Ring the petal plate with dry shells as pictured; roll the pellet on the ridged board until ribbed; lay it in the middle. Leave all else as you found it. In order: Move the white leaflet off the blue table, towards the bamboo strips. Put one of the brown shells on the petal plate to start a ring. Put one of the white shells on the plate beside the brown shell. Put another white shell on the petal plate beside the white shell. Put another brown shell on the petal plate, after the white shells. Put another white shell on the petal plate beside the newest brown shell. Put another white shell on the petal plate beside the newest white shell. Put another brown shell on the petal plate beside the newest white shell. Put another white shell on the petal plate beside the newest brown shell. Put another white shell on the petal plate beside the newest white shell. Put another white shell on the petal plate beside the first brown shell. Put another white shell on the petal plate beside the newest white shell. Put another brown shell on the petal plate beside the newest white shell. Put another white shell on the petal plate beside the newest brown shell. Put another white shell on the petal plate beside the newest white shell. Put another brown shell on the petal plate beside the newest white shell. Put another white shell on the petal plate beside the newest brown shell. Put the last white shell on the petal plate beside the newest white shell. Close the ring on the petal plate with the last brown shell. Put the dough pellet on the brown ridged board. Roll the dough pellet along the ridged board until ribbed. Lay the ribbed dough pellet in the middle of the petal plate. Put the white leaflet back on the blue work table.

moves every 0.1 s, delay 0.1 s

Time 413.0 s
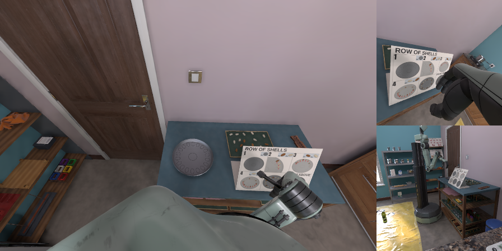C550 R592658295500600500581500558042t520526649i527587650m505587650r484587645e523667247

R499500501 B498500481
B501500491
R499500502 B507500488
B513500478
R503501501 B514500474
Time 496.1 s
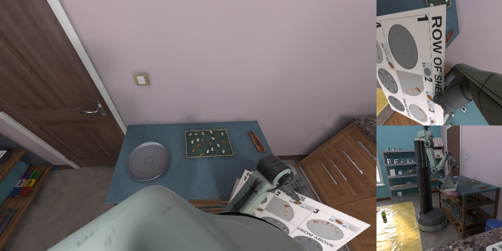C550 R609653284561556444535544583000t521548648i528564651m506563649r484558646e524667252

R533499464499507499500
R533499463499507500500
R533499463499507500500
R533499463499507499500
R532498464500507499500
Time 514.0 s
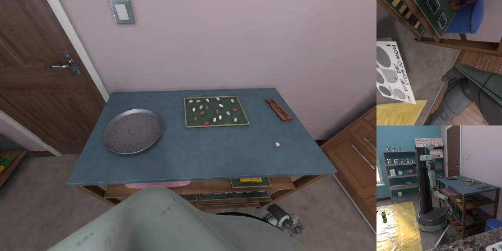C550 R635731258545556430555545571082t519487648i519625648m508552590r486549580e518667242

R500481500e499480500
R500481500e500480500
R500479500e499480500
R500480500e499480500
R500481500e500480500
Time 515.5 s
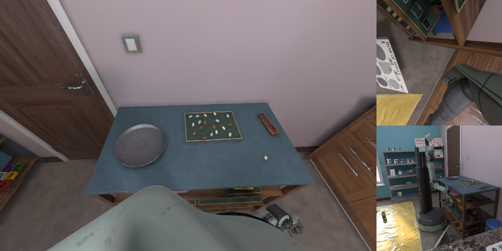C550 R635731258545556430555545571082t519487648i519625648m508552590r486549580e518668242

R500480500e500480500
R500480500e500480500
R500482500e500480500
R500485500e500480500
R500488500e500483500
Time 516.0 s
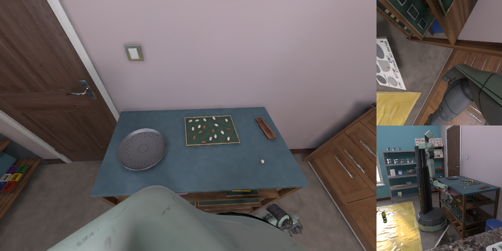C550 R635732258545556430555545571082t519487648i519625648m508552590r486549580e518667242

R500492500e500490500
Re500496500
hold
hold
R498490501502500499500t500504501
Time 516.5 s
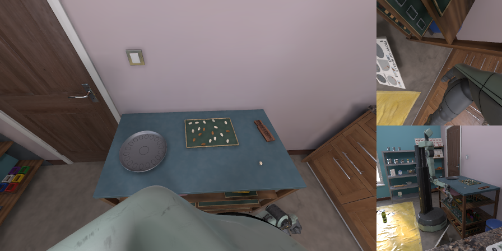C550 R635733258545556430555545571082t519487648i519625648m508552590r486549580e519668242

R495479503504500500500t500508501i500496501
R491468505506501500500t500511501i500493502
R489458507508501500500t500511500i500490501
R487453508509500500500t500511500i500490501
R487452509509500500500t500511500i500490500
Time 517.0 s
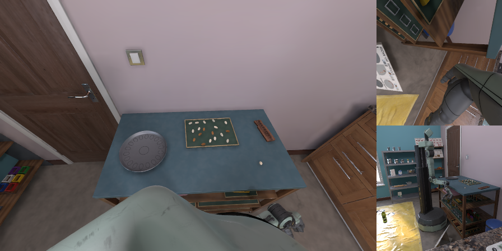C550 R630717261545563437555536575064t520500649i520616650m508552590r486549580e512669239

R486453511509500500500t500510499i500490500
R485453513510500501500t500510493i500489498
R484454515510500501500t501511485i500489493
R484455518509500502500t502510482i501490487
R483458522509500502500t501506488i502491484
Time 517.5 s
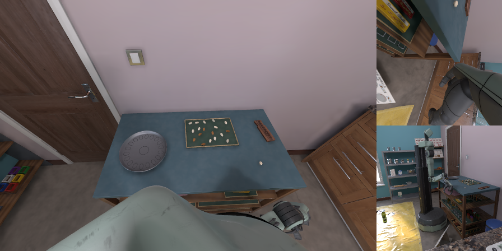C550 R622692269545574450554521581037t520518639i520598646m508552590r486549580e509669239

R482461526509499503500t501505493i502491487
R481466531508498504500t501507498i502491493
R481470535508498504500t501510499i502490498
R481476539507498504500t500509499i501494499
R482481542507497505500i501495500
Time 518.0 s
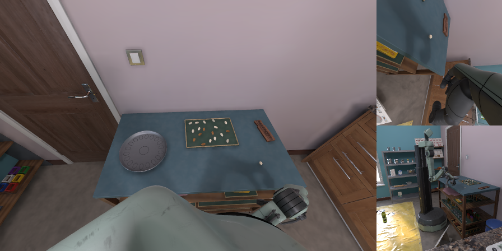C550 R611673286543583464551511586019t522529629i523583631m508552590r486549580e516668243

R482486544506496506500t500501500i500496500
R482489545506496506500t500499500
R482492547505496506500t501500500
R483495547505496506500t500500499
R484497547505496506500t500502499i500496499m500500499r500500499
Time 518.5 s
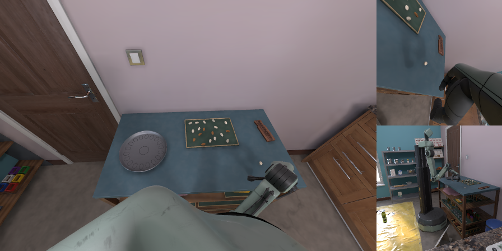C550 R600667313535591477543507590013t523533629i523578631m508552590r486549580e524667252

R484499547505496506500t500501500i500499500m499500500
R484500547504496506500t500501500i500499499
R484500547504496506500t500501500i500502500
R484501547505495506500t500501500
R484503547505495506500r500500501
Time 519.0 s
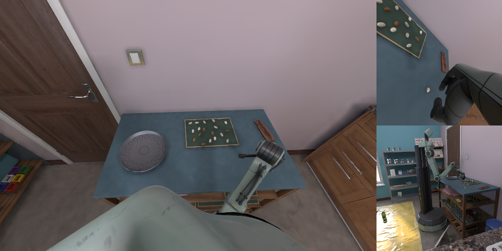C550 R590667340526595486535504594011t522535628i524577630m507552590r486549579e529663264

R485503547504496506500
R485504547504496506500
R485505547504496506500
R484505547504496506500
R484506546504496506500
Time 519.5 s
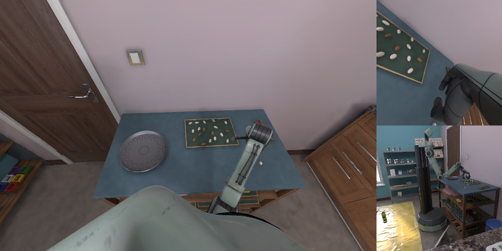C550 R582669363517598492528503596010t522535628i524577630m507552590r486549580e532658278

R484507546504496506500
R483508546504496506500
R483509546504497506500
R485509543504497506500
R486508538503497505500
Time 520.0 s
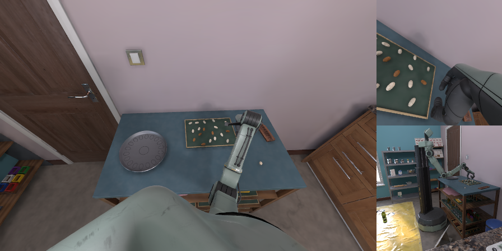C550 R572674389506600497521501598010t522535628i524578630m507552590r486549580e534651291

R490506529503498504500
R493504519502499503500
R497502509
hold
hold
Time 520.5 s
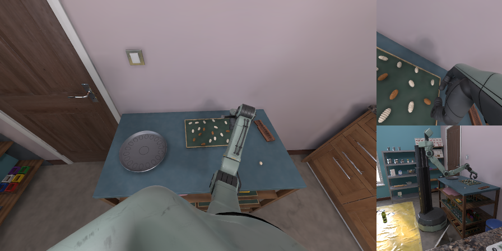C550 R568676401500600499519501598010t522535628i524578630m507552590r486549580e534647296

R500500500501500500500
R500500500
R500509500
R501526500
R501536500500499500500
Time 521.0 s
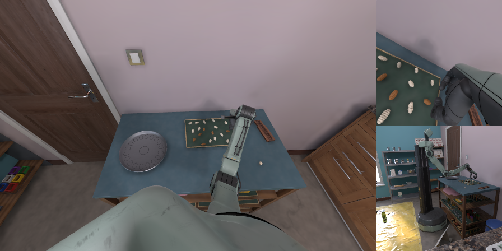C550 R568682401500600500519500598010t522535628i524578630m507552590r486549580e534648294

R501535501
R500525501
R500512500
hold
hold
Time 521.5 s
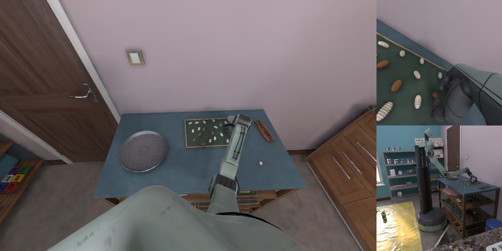C550 R568693401500600500518500598010t522535628i524578630m507552590r486549580e533650293

hold
hold
R500500500
R499502499
R499504499
R500505500
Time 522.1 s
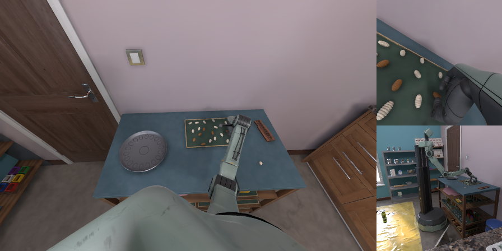C550 R568694401500600500518500598010t522535628i524578630m507552590r486549580e533650292

R500505500
R500504500
R500504500
R500504500
R500504500
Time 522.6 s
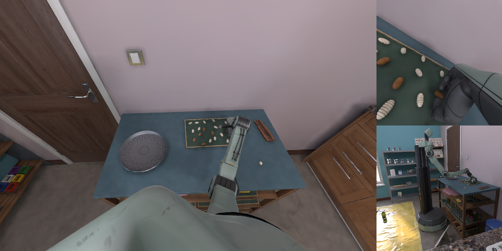C550 R568696401500600500518500598010t522535628i524577630m507552590r486549580e533650292

R500505500
R500506499
R500500500t500500501i499501502
hold
hold
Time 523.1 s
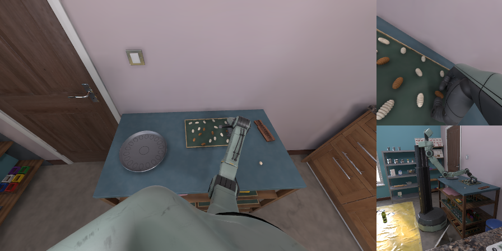C550 R568696401500600501518499598010t522535629i523577630m507552589r486549580e533650292

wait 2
Ri499502501
R500502499
R500502498499499500500
R500503499t500504500i500497501
Rt500505500i501495500
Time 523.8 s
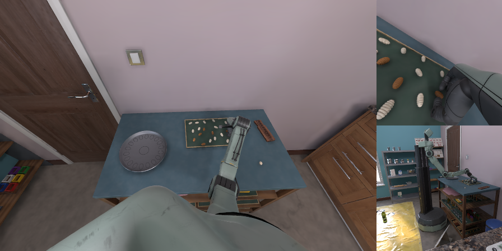C550 R568696401500600500517500599011t522535629i523578630m507552589r486549580e533650292

R500503499
Ri501495500
Ri500496501
Ri500496501
Rt500502500i500496501
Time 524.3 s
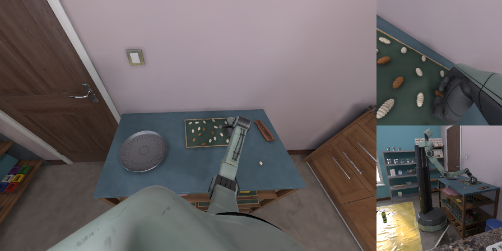C550 R568696401500600500517500599002t522540629i524571630m507552589r486549580e533650292

Rt500504500
Rt500500499i500499500
Rt500502498i500498499m501500498r500500498
Rt500502498i500497498m501500496r500500496
Rt500504499
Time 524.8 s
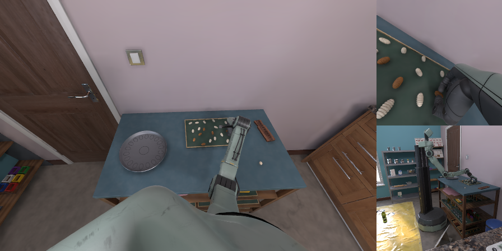C550 R568696401500600500517500599001t522541628i524569630m508552588r486549579e533650292

R500499499m500500496r500500496
R500495499m500500496r500500497
R500487500i501497499m500500496r500500497
R500479500m500500496r500501497
R500476500
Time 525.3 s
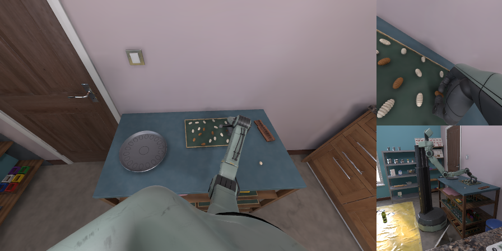C550 R568692401500600500517500599000t522541629i525569630m508552582r486549574e533650293

R500478500i500496499m500501497r500501497
R500485500
R500493500
Rt501504498m500501499r500501498
hold
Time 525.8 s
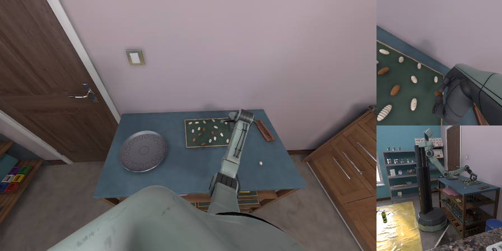C550 R568684401500600500517500599000t522541629i524568631m508553578r486550570e534649294

hold
R492499496500501501500
R482499491500503501500
R470499485501505501500
R461499481501506502500
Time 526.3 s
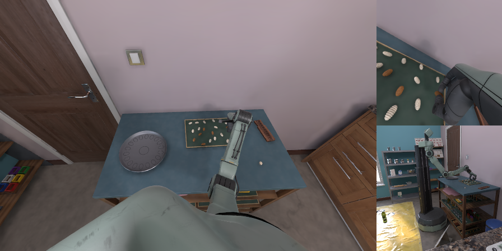C550 R562684398499600500520500598001t522542629i524568631m508554578r486551569e529653289

R456500478501507502500
R454500478500507502500
R453500478500507502500
R453500477500507503500
R454501477501507503500
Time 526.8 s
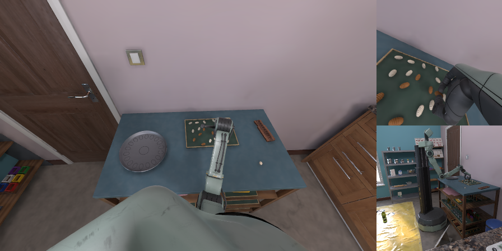C550 R537683386496600503533499594001t522542629i524568631m508554578r486551569e517661275

R454501478501507502500
R453500478500507502500
R453500477500507502500
R454501477501507502500
R454501478501507503500
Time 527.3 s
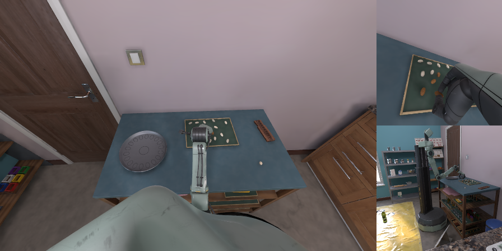C550 R512683373493600506546498589001t522542629i524568631m508554578r486551569e508666262

R453500478501507503500
R453500478501507502500
R453500478501507502500
R454501477500507502500
R454501477500507502500
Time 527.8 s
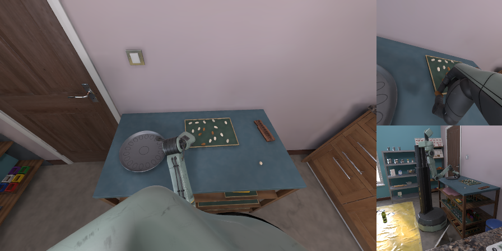C550 R486683361491599511559496581001t522542629i524568631m508554578r486551569e503667255

R453500478501506502500
R452500478501506502500
R453500478501507502500
R456501480501507502500
R461502482500506502500
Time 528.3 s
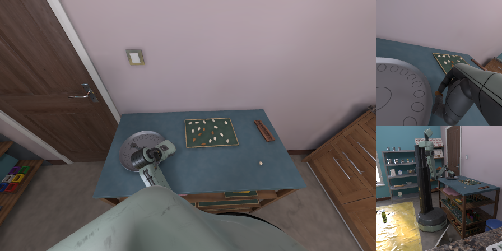C550 R460683348490598516569496572001t522542629i524568631m508554578r486551569e496666254

R470503486500504501500
R480502491500502501500
R490501496
hold
hold
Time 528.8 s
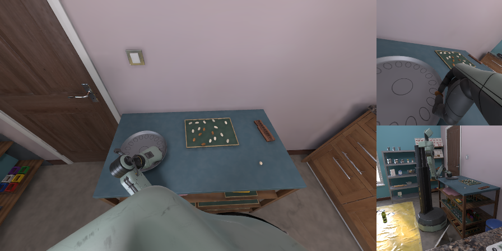C550 R449684343489598517573496568001t522542629i524568631m508554578r486551569e492666255

hold
R500509501
R501517501500501500500
R501521501
R500521500
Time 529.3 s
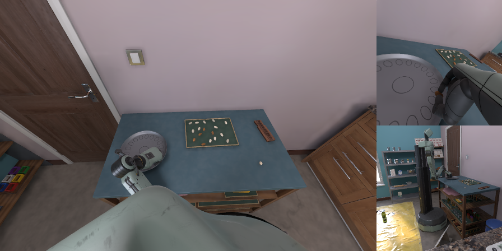C550 R449689343489598517574496567001t522542629i524568631m508554578r486551569e493666254

R500516499
R500510499t501502499
R500505500t500501500i500499500
Rt500499500i500501500
hold
